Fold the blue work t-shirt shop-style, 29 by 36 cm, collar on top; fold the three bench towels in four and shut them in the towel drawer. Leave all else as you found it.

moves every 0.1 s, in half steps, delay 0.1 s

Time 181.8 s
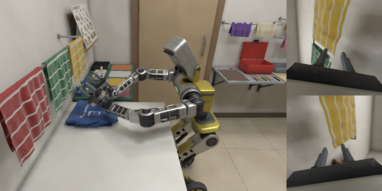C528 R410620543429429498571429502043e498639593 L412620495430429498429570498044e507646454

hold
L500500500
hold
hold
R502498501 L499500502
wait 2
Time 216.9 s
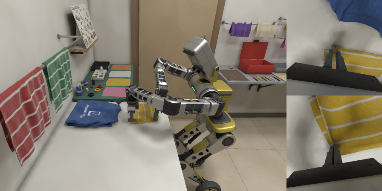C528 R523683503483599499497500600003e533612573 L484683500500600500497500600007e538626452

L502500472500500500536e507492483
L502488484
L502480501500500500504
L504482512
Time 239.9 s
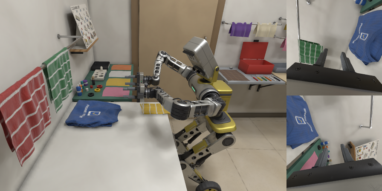C528 R469634553400500497500400500041e541611621 L471634503400500497500600500043e547622437

B500500508
B500500517
B500500527
R500500497 L501500498 B500500536
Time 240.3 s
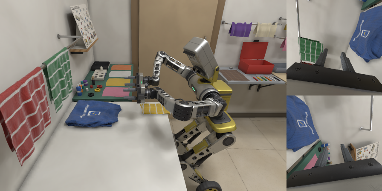C528 R469634548400500494500400500041e538611619 L472634498400500494500600500043e549622435

B500500544
L500500497 B500500551
R501500498500498500500 L500500497 B500500558
B500500565
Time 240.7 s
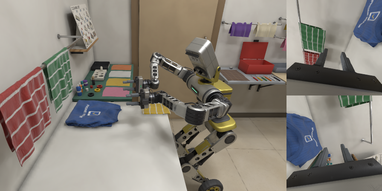C528 R468634527402500480500400500041e528611608 L478634478402500480500600500043e563622427

L501500498 B500500570
B500500574
R500500500 B500500577
B500500580
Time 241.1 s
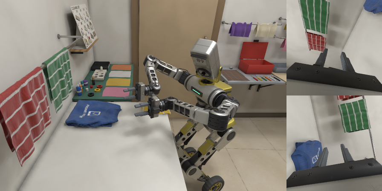C528 R473634495409500458500400500041e514611588 L494634449409500459500600500043e586622418

B500500582
B500500582
B500500581
B500500579
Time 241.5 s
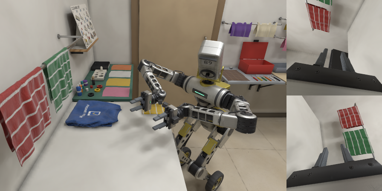C528 R487635460422500437500400500041e504611561 L518634422422500438500600500043e615622414

B500500576
B500500572
B500500567
B500500561
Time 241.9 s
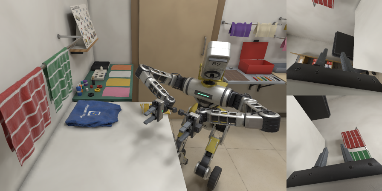C528 R507634433438500421500400500041e501611534 L546634402438500422500600500043e643622417

B500500555
L499500502 B500500547
R499500502 B500500539
B500500531
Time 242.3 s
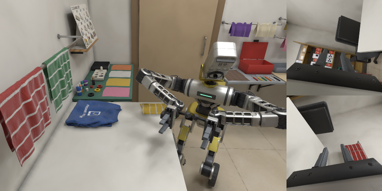C528 R524634417451500413500400500041e502611515 L567634393451500413500600500043e662622423

B500500523
B500500513
R497500500 L497500500 B502500505
B512500500
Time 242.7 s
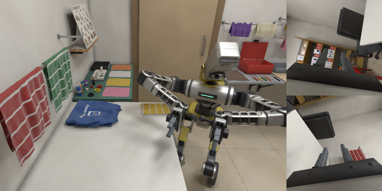C528 R531634412457500410500400500041e504611507 L576634390456500410500600500043e670622427

R497502500500502500500 B528500499
B541500500
B547500501
B543500500
